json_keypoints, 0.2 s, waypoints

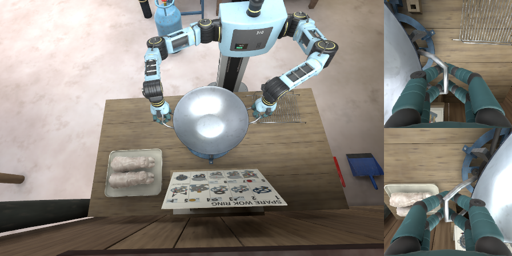R 525 -470 1016, 17 0 -98, 0 100 0, 0, tips 19 -3 129, 19 6 131, -19 0 128, -19 -8 132. L 522 2 1019, 0 0 -100, 0 100 0, 0, tips 18 0 128, 19 -8 132, -19 -7 132, -19 1 128. Base. Camera 887 -295 1831, -35 -4 -93, 3 100 -5
{"right": {"points": [504.5, -470.2, 1134.5, 525.5, -480.4, 1016.3, 525.4, -460.4, 1016.3], "thumb": [18.6, -2.6, 129.1], "index": [18.6, 5.7, 130.9], "middle": [-18.6, -0.3, 128.3], "ring": [-18.6, -7.9, 131.8]}, "left": {"points": [522.1, 1.4, 1138.6, 522.1, 11.9, 1018.6, 522.1, -8.1, 1018.5], "thumb": [17.8, -0.3, 128.0], "index": [18.6, -7.6, 132.0], "middle": [-18.6, -6.6, 131.6], "ring": [-18.6, 0.9, 127.7]}, "base": [0.0, 0.0, 0.000]}

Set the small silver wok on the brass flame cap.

{"right": {"points": [504.4, -468.8, 1126.6, 524.1, -478.8, 1008.3, 524.2, -458.8, 1008.3], "thumb": [19.1, 33.8, 96.6], "index": [18.6, -43.3, 71.9], "middle": [-18.6, -42.8, 75.0], "ring": [-18.6, 41.3, 72.7]}, "left": {"points": [523.3, 3.3, 1131.1, 522.2, 14.2, 1011.2, 522.2, -5.8, 1011.0], "thumb": [18.2, -34.1, 97.2], "index": [18.6, 41.7, 72.0], "middle": [-18.6, 41.6, 72.8], "ring": [-18.6, -40.9, 76.4]}, "base": [0.1, 0.0, 0.000]}
